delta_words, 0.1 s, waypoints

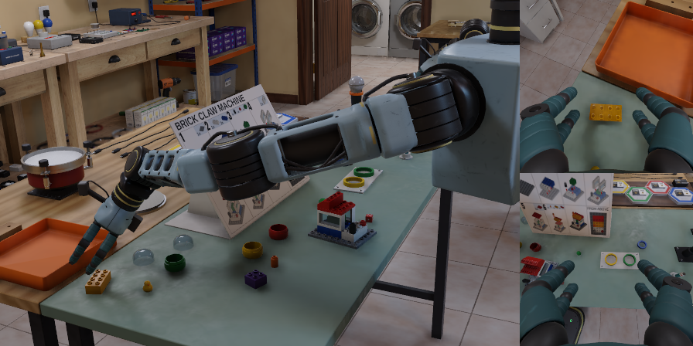R 350 407 1606, -63 72 29, 42 0 91, 84, tips 19 -51 131, 19 50 131, -19 50 131, -19 -50 131. L -359 591 1176, -60 80 3, 6 0 100, 78, tips 19 47 131, 19 -47 131, -19 -47 131, -19 47 131. Base. Camera 669, -1 35 94, 100 4 0

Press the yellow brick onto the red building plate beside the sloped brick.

R right 2 down 1 away 2 tipaway 0 close 1t500500500i500501500m500500500r500501501 L right 1 down 1 away 1 tipaway 0 open 1t500500500i500500500m500500500r500500500 B500500500
